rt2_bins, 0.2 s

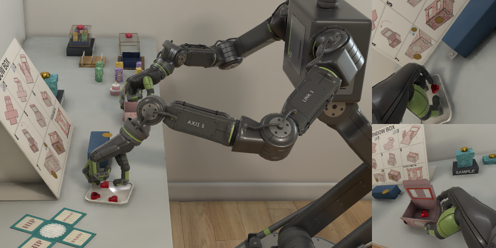R 562 -30 857, 7 76 -64, 100 -9 1, 31, tips 15 20 124, 15 89 125, 6 45 63, -10 43 56, -22 42 51. L 635 406 824, 2 24 -97, -99 10 0, 17, tips 17 -24 106, 17 -69 108, 7 -44 74, -10 -40 66, -21 -39 60. Base. Camera 570 1713 1576, -8 -91 -41, -100 8 4

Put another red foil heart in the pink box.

0 128 128 128 128 128 128 211 128 128 128 128 128 128 128 128 128 128 128 128 128 128 128 125 129 125 128 128 128 209 128 128 128 128 128 128 128 128 128 128 128 128 128 128 128 128 128 128
